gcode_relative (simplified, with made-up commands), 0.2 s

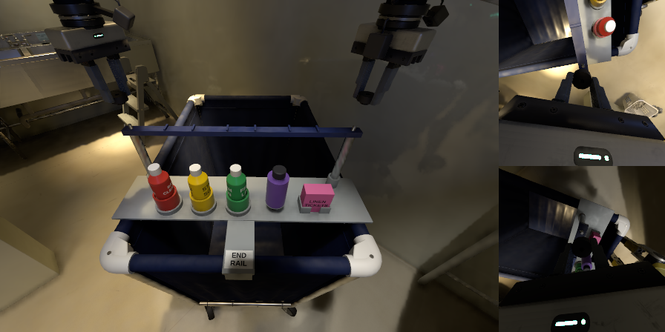R 538 -252 317, 0 0 -100, -86 -52 0, 32. L 549 288 317, 0 0 -100, -91 42 0, 32. Base. Head 0 42. Camera 124 0 487, 74 0 -67, 0 -100 0

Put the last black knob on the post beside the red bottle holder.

T1 G91 G1 X0.0 Y0.0 Z-12.0 A0.0 B0.0 C0.0 S0.0
T2 G91 G1 X-2.0 Y1.0 Z-11.1 A0.0 B0.0 C0.0 S22.3
